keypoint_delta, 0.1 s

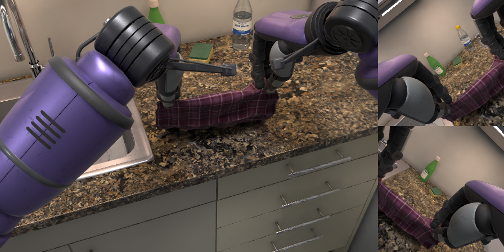R 167 533 730, -4 98 21, -32 -21 92, 0, tips 26 74 217, 42 94 220, 11 89 218, -17 75 98, -39 74 89. L -69 519 681, -1 97 25, 4 25 -97, 0, tips 26 -69 219, 42 -90 219, 11 -90 219, -18 -75 98, -39 -73 89. Camera 713, -3 67 74, 100 4 0

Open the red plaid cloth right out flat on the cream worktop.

R515472482496498503494498502t502517494i498492497m499494497r499500500l501500500 L513481466491500495488501495t502478493i497510496m499510495r500500500l501500500
